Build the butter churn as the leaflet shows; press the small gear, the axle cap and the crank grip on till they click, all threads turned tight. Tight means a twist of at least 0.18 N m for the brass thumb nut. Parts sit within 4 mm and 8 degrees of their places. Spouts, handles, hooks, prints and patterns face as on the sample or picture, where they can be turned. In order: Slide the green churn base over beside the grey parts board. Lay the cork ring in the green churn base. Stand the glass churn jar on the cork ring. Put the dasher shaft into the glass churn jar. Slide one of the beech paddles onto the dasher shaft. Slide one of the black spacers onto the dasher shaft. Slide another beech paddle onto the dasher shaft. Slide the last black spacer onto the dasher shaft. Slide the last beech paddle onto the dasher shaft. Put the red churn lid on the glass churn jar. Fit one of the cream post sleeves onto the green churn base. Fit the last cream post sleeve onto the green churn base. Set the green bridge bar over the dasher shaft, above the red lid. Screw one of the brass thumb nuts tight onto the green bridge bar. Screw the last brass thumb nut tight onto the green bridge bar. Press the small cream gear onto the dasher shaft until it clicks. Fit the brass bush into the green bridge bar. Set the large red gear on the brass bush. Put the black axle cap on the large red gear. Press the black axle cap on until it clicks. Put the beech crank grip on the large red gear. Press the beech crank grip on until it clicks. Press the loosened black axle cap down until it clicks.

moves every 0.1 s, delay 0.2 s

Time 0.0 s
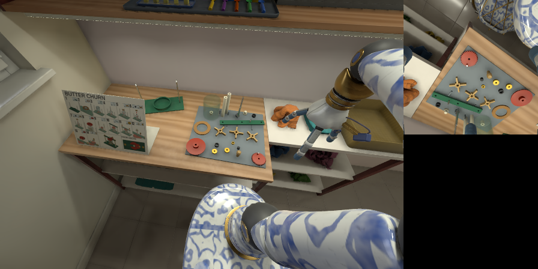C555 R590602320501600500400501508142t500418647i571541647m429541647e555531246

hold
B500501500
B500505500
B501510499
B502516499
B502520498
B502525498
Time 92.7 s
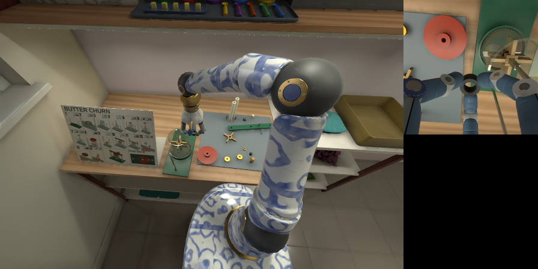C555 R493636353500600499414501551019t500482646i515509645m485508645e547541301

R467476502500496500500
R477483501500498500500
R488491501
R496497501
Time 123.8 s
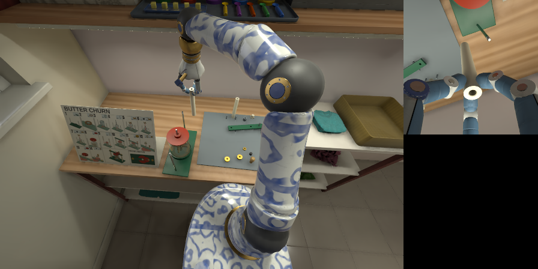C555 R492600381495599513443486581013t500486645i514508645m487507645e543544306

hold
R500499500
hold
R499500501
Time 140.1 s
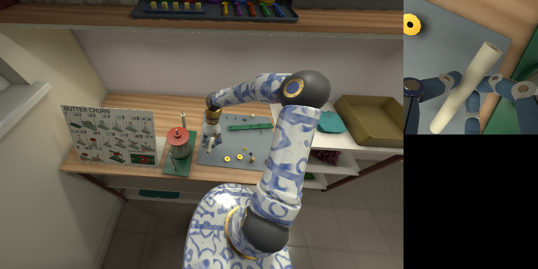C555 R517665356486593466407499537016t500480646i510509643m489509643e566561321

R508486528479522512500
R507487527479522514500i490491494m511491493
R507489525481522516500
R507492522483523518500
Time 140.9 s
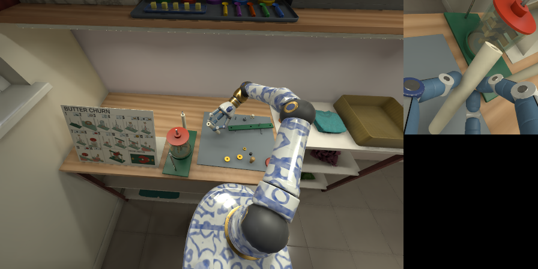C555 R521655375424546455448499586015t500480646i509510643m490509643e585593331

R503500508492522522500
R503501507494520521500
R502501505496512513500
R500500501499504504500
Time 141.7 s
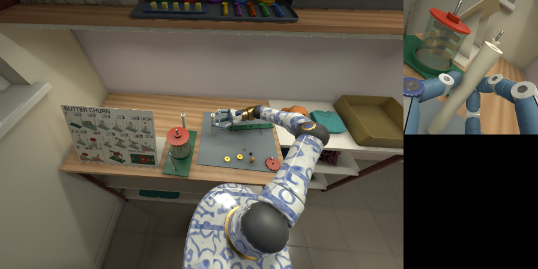C555 R522654381402509483483499599015t500480646i509510643m490509643e600607324

R500513499500500504500
R500508500
R500504500
Rt500512495i493493495m506493496
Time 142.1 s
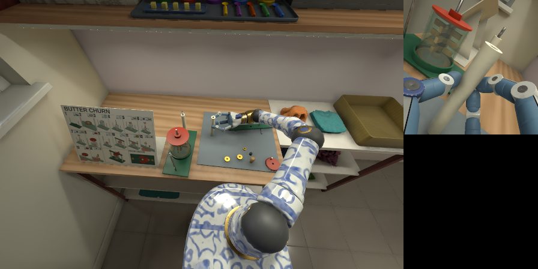C555 R522659381402503483483498599015t500480646i509509643m491509643e600613324

Rt500504499i498497499m502498499
Rt500499500i501500500m499500500
Ri501501500m499501500
Rt500499499i501501500m498501500
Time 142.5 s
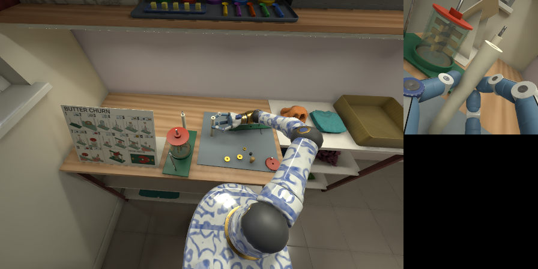C555 R522659381402503483483499599018t500477646i510510643m490510643e600613324

Rt500498499i502501500m498501500
Rt500494500i507503501m492503501
Rt500490500i513505502m487505502
Rt500493501i513504503m487504503
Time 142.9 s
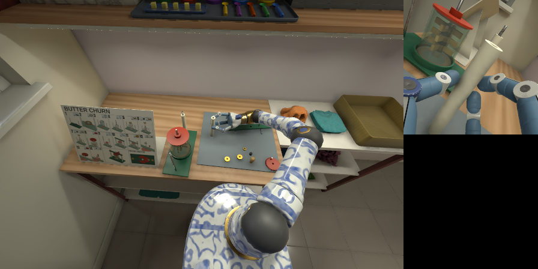C555 R522659381402503483483499599024t500475646i513512643m487512643e600613324

Ri510503502m490503503
hold
Rm497501501
Ri502500500
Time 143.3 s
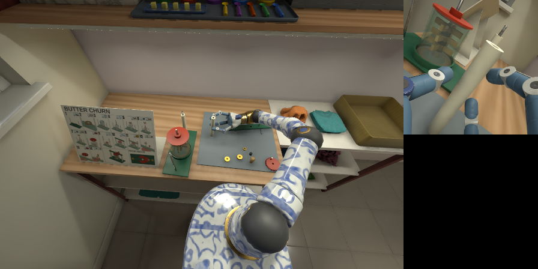C555 R522659381402503483483499599046t500468646i526516646m474516646e600613324

hold
Rm499500500
R501499500
R509496501
R517493503t500503500i498499501m503498500e505501496
R518491504t500505500i497498501m505497500
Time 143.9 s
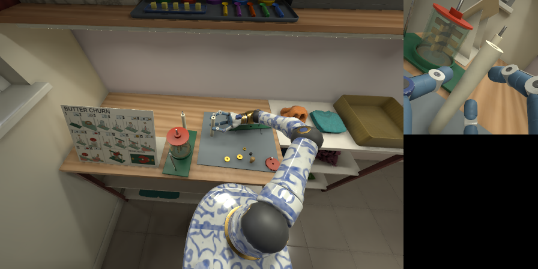C555 R525658381402503483483498599048t500468647i528516646m472516647e600613324

R514487504501499498500t500505500i496498500
R509478505502495492500t500501500i498499500m502499500
R506471505503490485500t500505498i492496497m507496497
R502472505506487479500t500502500i498499500m501499500
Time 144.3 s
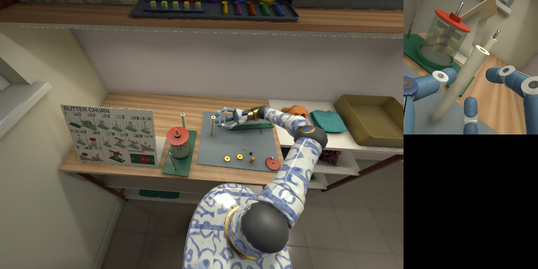C555 R531650383403512478478498597039t500472646i524514647m477513647e600608324

R498475503508485477500t500504499i495497498m505497498
R495480500510484476500t500508497i490494496m510494496
R493484498512483476500t500499501i501501501m498501501
R492488498513484477500
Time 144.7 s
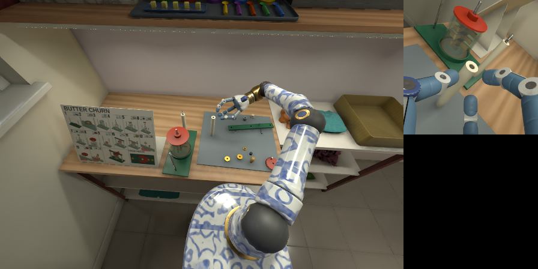C555 R531642384418544463458498591025t500478645i518510644m483510644e588591329

R491490498514484478500
R492492497515484479500m497502501
R492493496517484480500
R492494496518484481500i501500500
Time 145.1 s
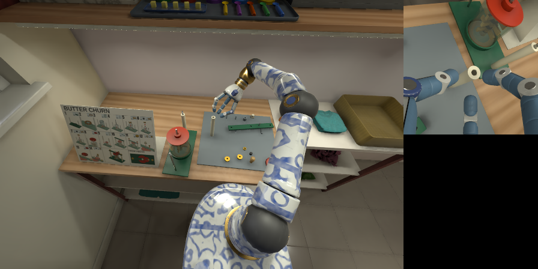C555 R528638382453579461434498575034t500475647i522513647m478512646e574576329

R491495495519484482500
R490497494521484483500
R490498494522484484500
R490500493521485486500
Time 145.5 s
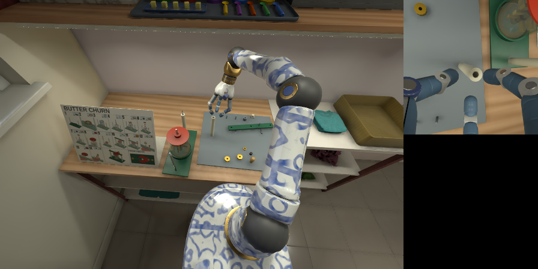C555 R525637381481595477419498558035t500475647i522513647m478513647e565560321

R490502493518487489500e489474476
R493501495511492494500
hold
hold
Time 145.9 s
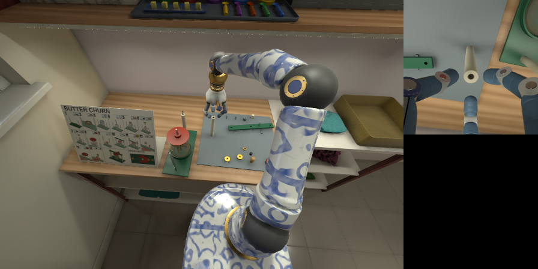C555 R522638379500600501409499541035t500475647i522513647m478513647e559549311

hold
R501511501
R501521501
R501520501
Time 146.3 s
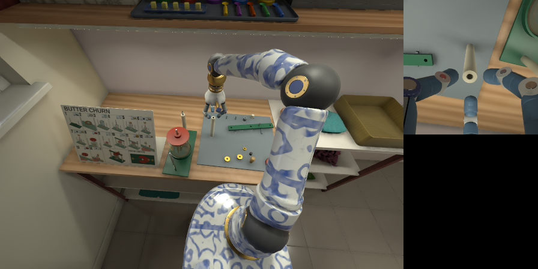C555 R522640379500600500409499541035t500475647i522513647m478513647e560550312

R500515500
R500508500
hold
hold
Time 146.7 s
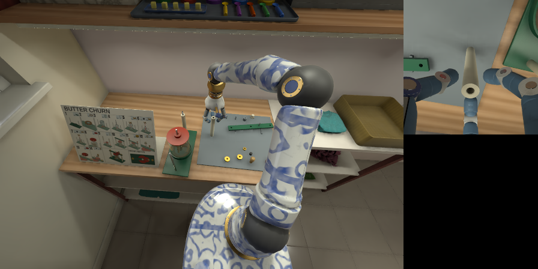C555 R522647379499600500409499541035t500475647i522513647m478513647e560552314

R500500500t500506500i495497500m505497500
Rt500512500i490494500m510495500
Rt500504498i496497498m504497498
Rt500510495i487492493m513492493
Rt500517491i479488487m521488487
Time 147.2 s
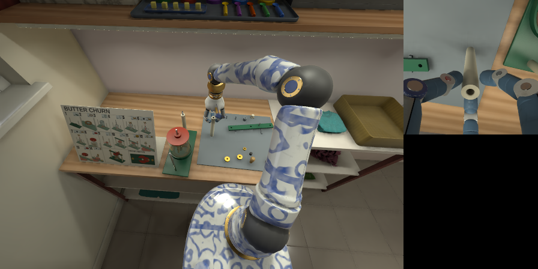C555 R522647379499600500409499541019t500482646i515509646m485509645e560552314

Rt500521490i475486485m525486485
R500495500i477488486
R500487500i477488485m524486484
R500481499
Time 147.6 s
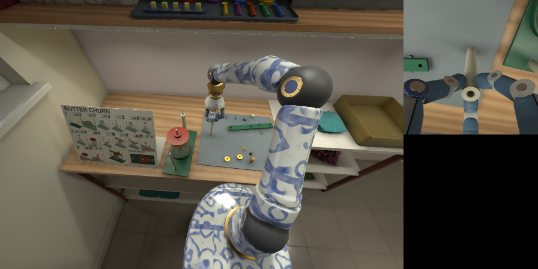C555 R522646379499600500409499541013t500486645i513507645m487508645e560552314

R500479499
R500483500
hold
hold
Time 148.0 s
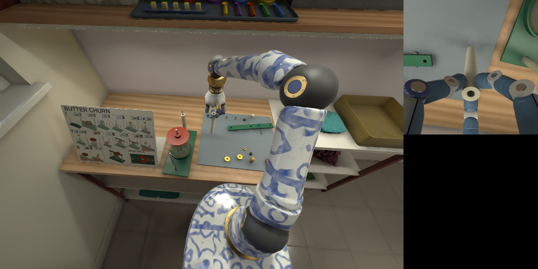C555 R522638380499600501409499541013t500486645i513507645m487508645e559549311

R500500499
hold
R498496496
R493491489
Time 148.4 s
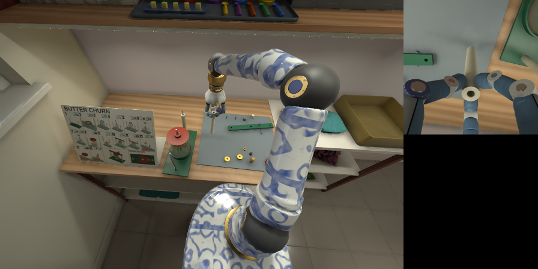C555 R522638379499600500409499541013t500486645i513507645m487508645e559549311

R486485480
R479478472500499500500t500518490i476489485m524485483
R476474467500498500500
R475473465500497500500
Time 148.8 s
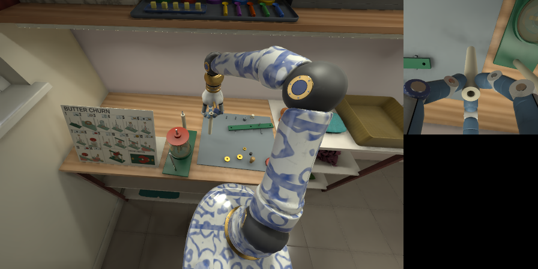C555 R515630369499600501409499540013t500486645i513507645m486508645e556544304

R475473465499495500500
R474473465499492500500
R473473465499490500500e492489475
R472473466500487501500
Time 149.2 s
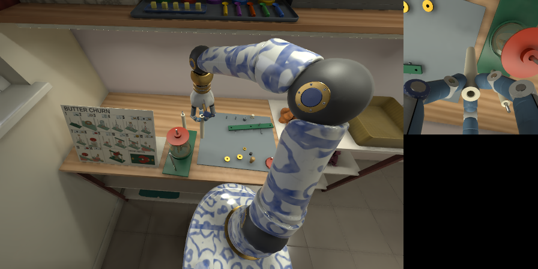C555 R505620356500600501406499534013t500486645i512507645m486508645e551536291

R472474468500486501500
R470474468499487500500
R468475469499488500500
R467476470500488500500
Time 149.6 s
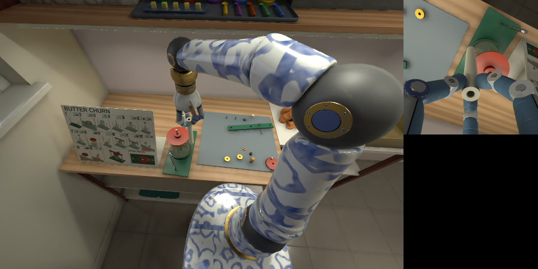C555 R490606339499600501401499512013t500486645i512507645m486507645e547533281

R470479473500489500500
R476483479499491500500
R485489487499494501500m525486482
R494495495
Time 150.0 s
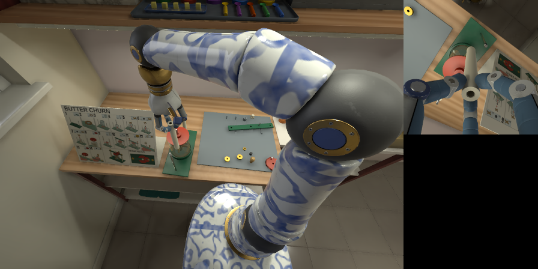C555 R479598329499600501400499498013t500486645i512507645m486507645e543532279

hold
hold
hold
hold
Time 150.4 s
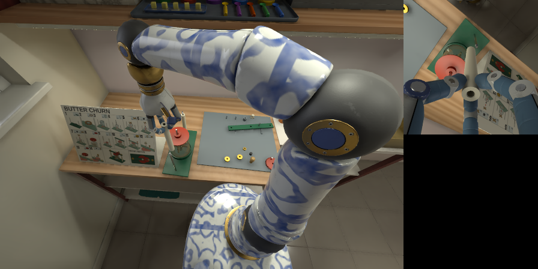C555 R477597328498600501400498496013t500486645i512507645m486508645e543532278

R497504495
R494508490
R494508492501500500500
R497507496
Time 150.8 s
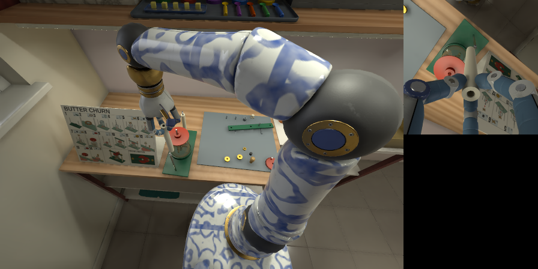C555 R475600326499600501400499496013t500486645i512507645m486508645e543532278

R499507499
R500508499
R500508500
Ri477487484m524486484
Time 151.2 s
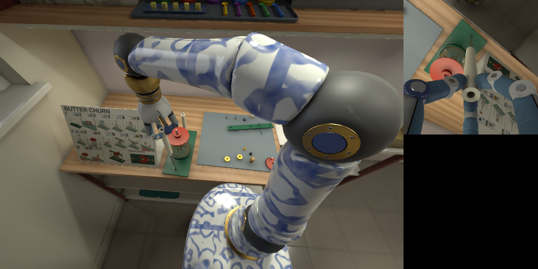C555 R474601325498600502400498496013t500486645i512507645m487508645e542532278

hold
hold
R500503500
R500499500
R502496502
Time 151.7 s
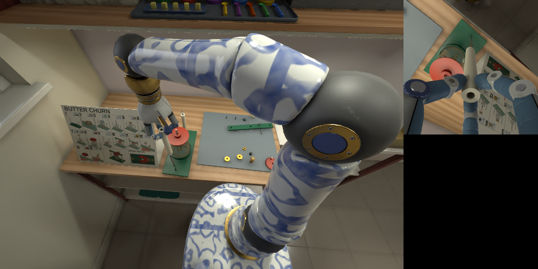C555 R474601325498600502400498496013t500486645i512507644m486508645e542532277

R504494504
R505492507
R505493509
R504496506
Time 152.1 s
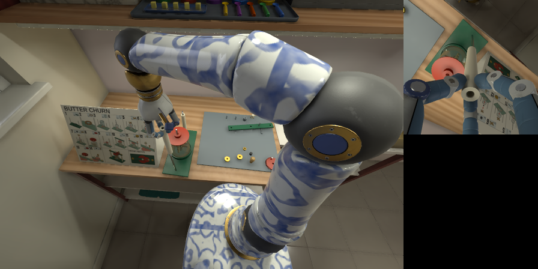C555 R476598327498600502400498496013t500486645i512506645m486508645e542532277

hold
hold
hold
R496503495
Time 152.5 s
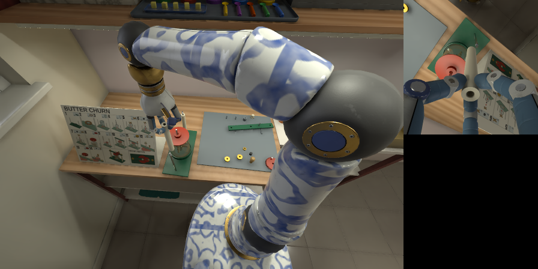C555 R477598328498600502400498496013t500486645i512506645m486508645e543532278

R493507490501500499500
R494508492
R497507496
R499507499
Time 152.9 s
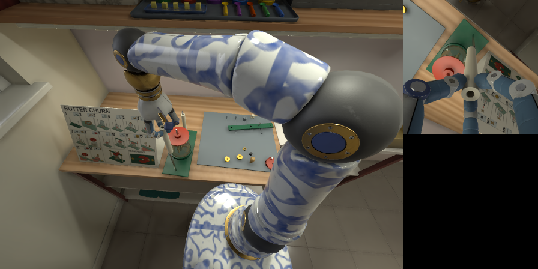C555 R475601325499600503400500496013t500486645i512506645m486508645e542532278

R500508499
hold
hold
R500503500
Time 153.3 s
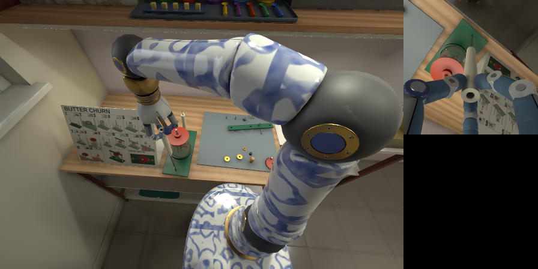C555 R474601325499600503400499496013t500486645i512506644m486508645e542532278

R500499500
R501496502
R503493504
R506492507
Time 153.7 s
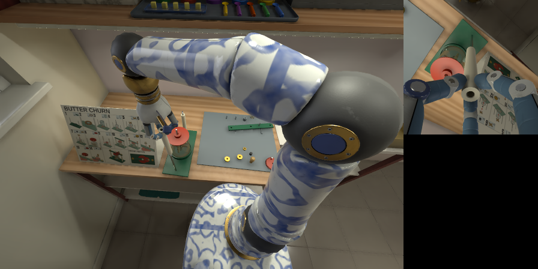C555 R475600325499600503400499496013t500486645i512506644m486508645e542532277

R506493509
R504496506
R501498502
R500499500
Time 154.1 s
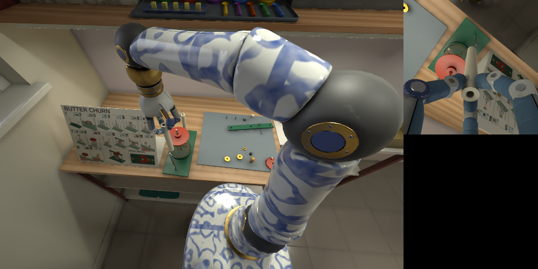C555 R477598328499600502400499496013t500486645i512506644m486508645e542532278

hold
R500500499
R497504494
R494507489
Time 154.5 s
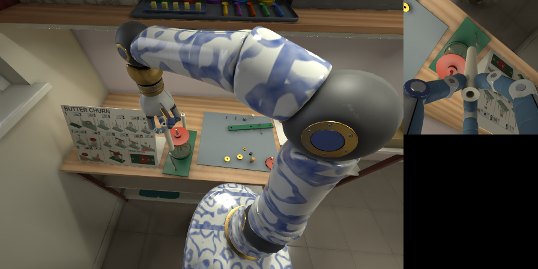C555 R477598328499600502400499496013t500486645i512506644m486508645e542532278

R495508491
R498508496
R499507499
R500506499e502501505
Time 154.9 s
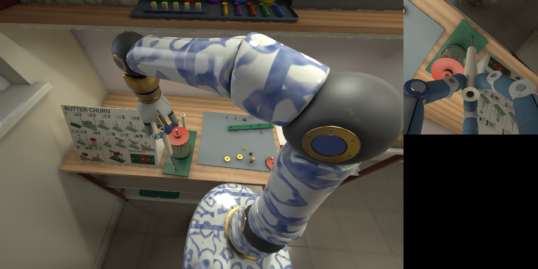C555 R475602325499600502400499496013t500486645i512506644m486508645e542532277

R500504500e502501504
hold
hold
hold
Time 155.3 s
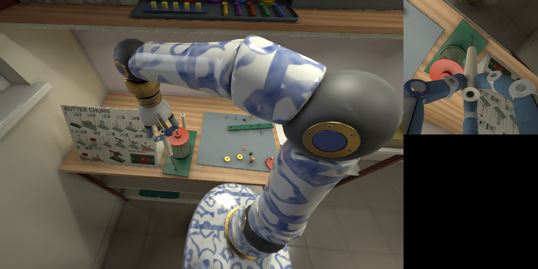C555 R475603325499600502400499496013t500486645i512506644m486508645e542532278

R500511500
R500525500
R500533500
R500536500
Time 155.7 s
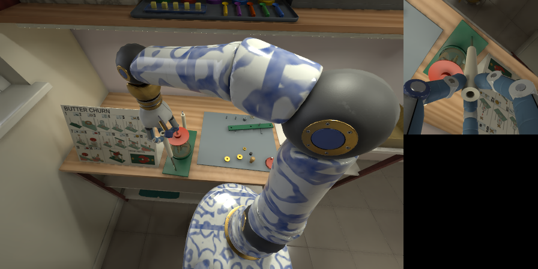C555 R474609325499600502400499496013t500486645i512506644m486508645e542532280

R501538500
R500538500
R500538499
R500538499
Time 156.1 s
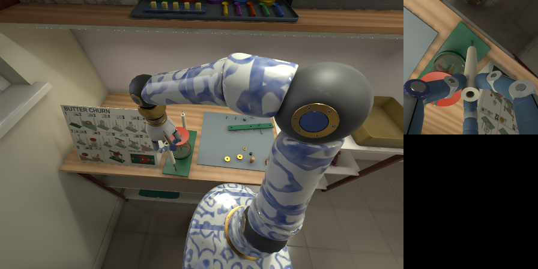C555 R474626325500600502400500496013t500486645i512506644m486508645e542535287

R501536500
R500533500
R500524500
R500514500t500514493i482490489m519489489
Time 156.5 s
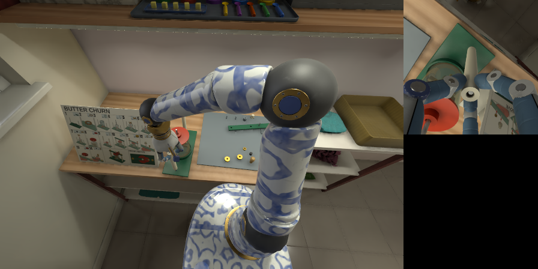C555 R474644324500600502400500496013t500486645i512506644m486508645e539538295

R500506499t500505498i494497497m507496497
R501502500t500499500i501500500m499500500
Rt500499500i501501500m499501500
Rt500498500i501501500m499501500
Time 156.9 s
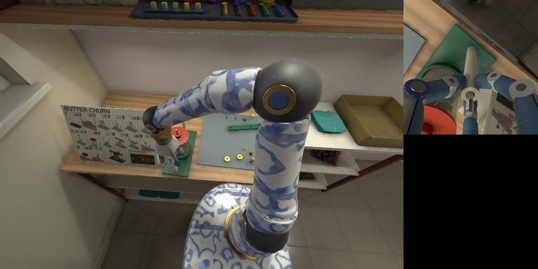C555 R474646324499600502400499496016t500484646i514507645m485508645e539539297

Rt500498500i501501500m498501500
Rt500494500i505503500m495503500
Rt500493500i507504501m494504500
Rt500494501m496503501
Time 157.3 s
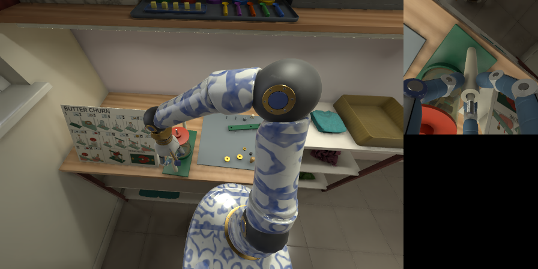C555 R474647324499600502400499496024t500480646i517509645m481510646e539540297

hold
Ri502502501
Ri501501501
Rt500499500
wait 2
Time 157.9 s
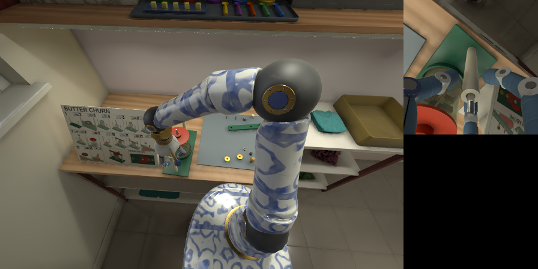C555 R474646324499600502400499496034t500475646i522512647m478513646e539540297

R500488500
R499476500
R500469500e507493487
R502467502500501499500t500498500i502501500m498501500
R511473508500505499500
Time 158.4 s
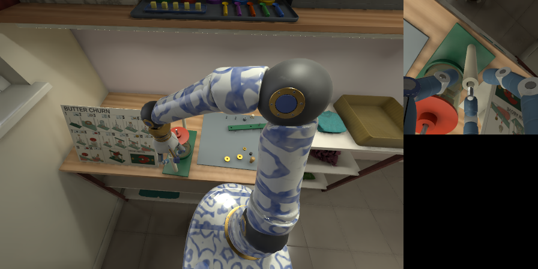C555 R474636325499600503400499496035t500474646i522512647m478513646e541537293

R522482514499511500500t500498500i502502500m497501500
R534494522499519500500t500497500i503502500m497502500
R542504528500525500500
R544511529500525500500t500496500i503502500m497502500
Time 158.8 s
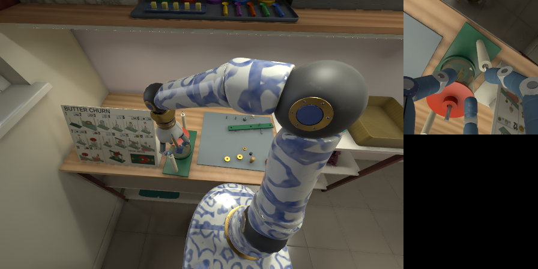C555 R484629331500600502401500513040t500472646i524514647m476514647e544534286

R544515529500522500500
R543517529500518499500i502501500m498501500
R543517528500516499500t500498500i502501500m497501500
R543518528500517500500t500498500i503501500m497501500
